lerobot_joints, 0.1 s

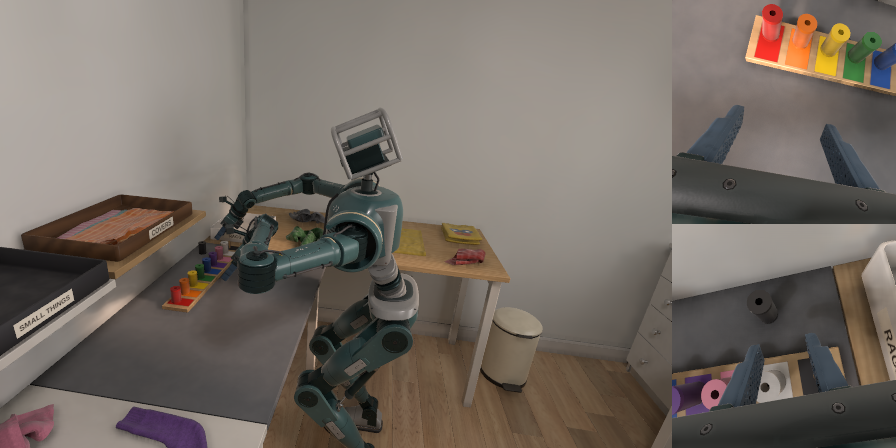R joints 90 39 -97 84 63 -58 -127, 647 -201 86, 58 3 -81, 4 -100 -1, 43. L joints 91 54 -90 134 57 -84 -98, 439 176 133, 57 0 -82, 0 -100 0, 79. Torso joints 284. Base. Camera -22 1230 732, 11 -93 -35, -99 -14 6
{"right_j1.pos": 89.6, "right_j2.pos": 38.5, "right_j3.pos": -97.4, "right_j4.pos": 84.3, "right_j5.pos": 62.8, "right_j6.pos": -58.0, "right_j7.pos": -126.7, "right_grip.pos": 39, "left_j1.pos": 91.3, "left_j2.pos": 54.1, "left_j3.pos": -90.4, "left_j4.pos": 134.1, "left_j5.pos": 56.5, "left_j6.pos": -84.2, "left_j7.pos": -98.0, "left_grip.pos": 71, "t1.pos": 284.1, "forward.pos": 0.0, "left.pos": 0.0, "turn_left.pos": 0.0}

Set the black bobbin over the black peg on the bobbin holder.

{"right_j1.pos": 88.3, "right_j2.pos": 33.7, "right_j3.pos": -97.0, "right_j4.pos": 77.0, "right_j5.pos": 63.6, "right_j6.pos": -56.5, "right_j7.pos": -128.9, "right_grip.pos": 39, "left_j1.pos": 91.3, "left_j2.pos": 54.1, "left_j3.pos": -90.4, "left_j4.pos": 134.1, "left_j5.pos": 56.5, "left_j6.pos": -84.1, "left_j7.pos": -98.0, "left_grip.pos": 71, "t1.pos": 284.1, "forward.pos": 0.1, "left.pos": -0.1, "turn_left.pos": 0.0}
